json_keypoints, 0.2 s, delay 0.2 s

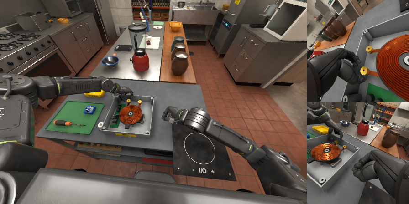R 399 -23 152, -6 43 -90, 99 16 1, 0, tips 13 35 102, 20 41 105, 5 40 105, -8 35 51, -18 34 46. L 567 229 85, -1 2 -100, -71 71 2, 36, tips 13 -15 104, 20 -64 105, 5 -63 105, -8 -34 55, -18 -33 50. Base. Head 6 51. Camera 129 8 624, 62 6 -78, 10 -99 0
{"right": {"points": [406.3, -75.1, 259.4, 388.8, -24.5, 151.5, 408.6, -21.4, 151.7], "thumb": [12.8, 35.3, 101.7], "index": [19.9, 41.3, 105.1], "middle": [5.0, 40.1, 104.9], "ring": [-8.3, 34.9, 50.6], "little": [-18.1, 34.0, 45.8]}, "left": {"points": [567.5, 226.8, 205.0, 546.9, 248.5, 85.4, 586.6, 209.0, 84.5], "thumb": [13.0, -14.9, 104.0], "index": [19.9, -63.6, 105.3], "middle": [5.0, -63.4, 105.0], "ring": [-7.9, -33.9, 55.4], "little": [-17.7, -32.7, 49.8]}, "base": [0.0, 0.0, 0.000], "head": [0.100, 0.899]}

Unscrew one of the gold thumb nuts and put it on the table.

{"right": {"points": [406.3, -74.4, 259.5, 388.8, -23.9, 151.6, 408.6, -20.8, 151.7], "thumb": [12.8, 37.3, 101.7], "index": [19.8, 39.7, 104.2], "middle": [5.0, 39.2, 104.5], "ring": [-8.4, 35.1, 50.6], "little": [-17.7, 33.7, 45.8]}, "left": {"points": [566.0, 229.0, 186.5, 565.5, 257.6, 66.6, 566.9, 201.4, 66.3], "thumb": [13.6, -14.8, 104.0], "index": [20.8, -63.3, 105.2], "middle": [5.0, -63.2, 105.0], "ring": [-8.0, -33.9, 55.4], "little": [-17.6, -32.7, 49.9]}, "base": [0.0, 0.1, 0.000]}
